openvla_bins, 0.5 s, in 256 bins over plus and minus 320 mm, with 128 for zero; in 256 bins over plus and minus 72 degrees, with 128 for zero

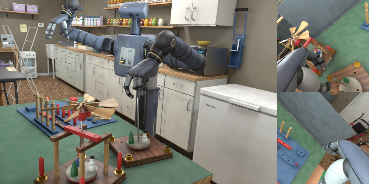R -462 -319 1393, -5 97 24, -66 15 -74, 96, tips 15 -12 123, 21 106 124, 4 106 125, -13 107 122, -28 104 102. L -7 5 890, -6 95 30, 86 -11 50, 33, tips 15 -23 125, 24 -70 126, 7 -70 125, -10 -41 66, -21 -39 59. Base. Camera 466, 5 -97 -24

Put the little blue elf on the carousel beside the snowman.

128 128 128 128 128 128 255 128 128 128 128 128 128 128 128 128 128 128 128 128 128 128 78 118 144 120 164 136 92 128 128 128 128 128 128 128 128 128 128 128 128 128 128 128 128 128 128
